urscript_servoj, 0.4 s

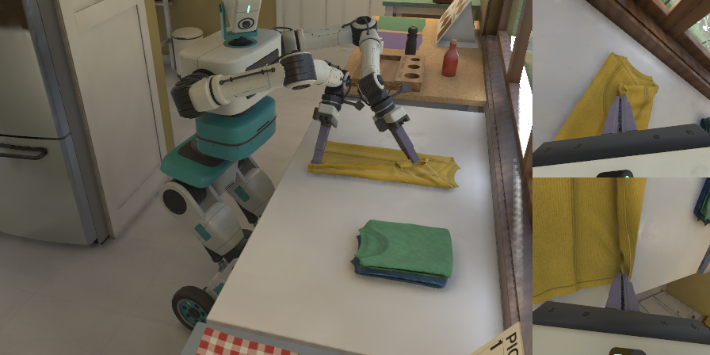R joints 109 -14 -113 88 114 -100 84, 336 -20 785, 0 -58 -82, 16 -81 57, 2. L joints 101 30 -108 102 -121 65 -48, 599 106 793, 60 -3 -80, 61 -64 47, 3. Torso joints 204. Base. Camera 888 -1305 1601, -42 74 -53, 88 48 -3
servoj([1.9056, -0.2481, -1.9680, 1.5297, 1.9825, -1.7427, 1.4611]) # right
rq_move(250) # right
servoj([1.7577, 0.5202, -1.8905, 1.7732, -2.1042, 1.1289, -0.8295]) # left
rq_move(249) # left
set_torso([0.204])
set_base([0.000, 0.000, 0.0000])

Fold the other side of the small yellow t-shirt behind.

servoj([1.9032, -0.2467, -1.9634, 1.5260, 1.9839, -1.7405, 1.4607]) # right
rq_move(255) # right
servoj([1.7547, 0.5263, -1.8904, 1.7755, -2.1062, 1.1198, -0.8334]) # left
rq_move(255) # left
set_base([0.000, 0.000, -0.0001])
